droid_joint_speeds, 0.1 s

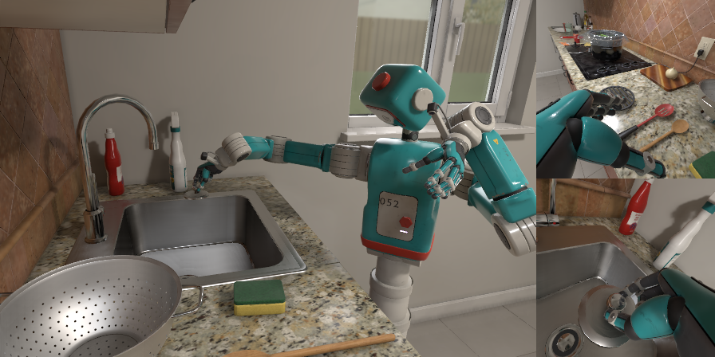R joints 105 101 -87 105 44 -96 119, 256 -492 285, 41 -22 -88, -41 -91 3, 7, tips 11 20 82, 10 44 83, 4 30 41, -6 28 37, -14 27 34. L joints 84 25 -27 125 47 -116 113, 359 59 439, 46 -69 -56, -82 -57 4, 63, tips 10 8 81, 14 -69 82, 3 -70 83, -8 -70 80, -19 -69 68. Torso joints 352. Camera 951 111 612, -83 -46 -31, -49 87 2

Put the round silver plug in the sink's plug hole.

[0.16, -0.03, 0.07, -0.02, 0.00, -0.14, -0.15, 1.00, 0.000, 0.000, 0.000, 0.000, 0.000, 0.000, 0.000, 0.000, 0.000, 0.000, 0.000, 0.000, 0.000, 0.000, 0.000, 0.02, 0.03, -0.01, 0.03, 0.02, 0.01, 0.03, 0.00, 0.000, 0.000, 0.000, 0.000, 0.000, 0.000, 0.000, 0.000, 0.000, 0.000, 0.000, 0.000, 0.000, 0.000, 0.000, -0.040]
